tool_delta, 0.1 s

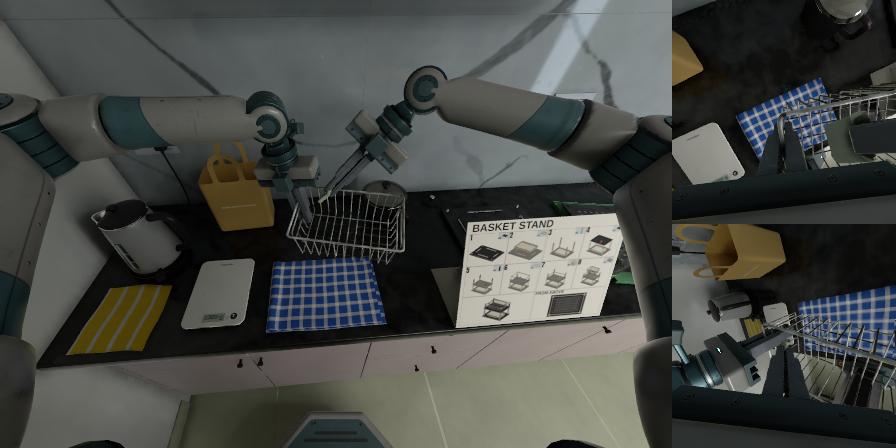R -10 342 439, -66 74 -13, 74 60 -30, 3. L -79 433 441, 16 99 4, 97 -15 -18, 5. Base. Head 0 46. Camera 1531, 0 72 69, 100 0 0

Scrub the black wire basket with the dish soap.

R458527544505485507497 L498501492499507499495 B500500500 E499500
